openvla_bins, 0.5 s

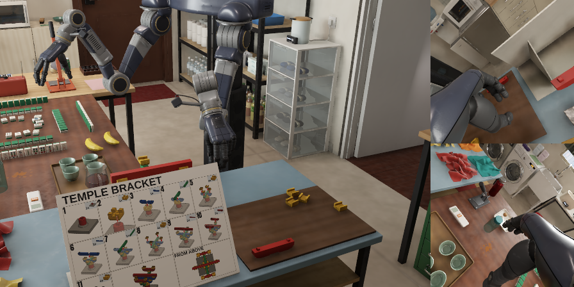R -595 -240 1724, -1 91 42, -68 30 -67, 96, tips 15 -12 123, 21 106 124, 4 106 125, -13 107 122, -28 104 102. L -1 56 1355, -3 91 41, -42 -39 82, 27, tips 15 -26 124, 23 -68 125, 6 -68 125, -10 -40 66, -21 -39 59. Base. Camera 837, 1 -91 -42

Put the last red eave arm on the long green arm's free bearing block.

128 128 128 128 128 128 255 128 128 128 128 128 128 128 128 128 128 128 128 128 128 128 215 156 114 128 128 127 70 128 128 128 128 128 128 128 128 128 128 128 128 128 128 128 128 128 128
